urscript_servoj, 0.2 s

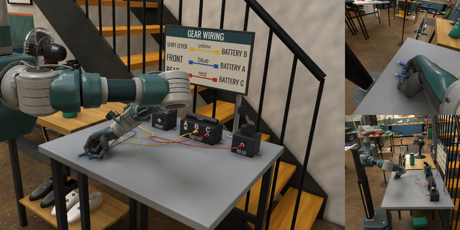R joints 90 38 -122 106 -43 47 130, 330 -13 -4, -50 -4 -86, -9 100 1, 0, tips 18 35 106, 19 56 108, 6 44 68, -10 40 61, -21 39 55. Torso joints 736. Base. Camera -341 -846 545, 77 55 -33, 59 -81 4
servoj([1.5632, 0.6567, -2.1254, 1.8475, -0.7504, 0.8142, 2.2672])
rq_move(255)
set_thumb([0.018, 0.035, 0.106])
set_index([0.019, 0.056, 0.108])
set_middle([0.006, 0.044, 0.068])
set_ring([-0.010, 0.040, 0.061])
set_little([-0.021, 0.039, 0.055])
set_torso([0.736])
set_base([0.000, 0.000, 0.0000])

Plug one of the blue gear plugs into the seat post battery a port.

servoj([1.5611, 0.6569, -2.1259, 1.8458, -0.7501, 0.8150, 2.2654])
rq_move(254)
set_thumb([0.019, 0.044, 0.102])
set_index([0.020, 0.047, 0.103])
set_middle([0.006, 0.044, 0.066])
set_ring([-0.010, 0.040, 0.059])
set_little([-0.021, 0.039, 0.053])
set_base([0.000, 0.000, -0.0006])
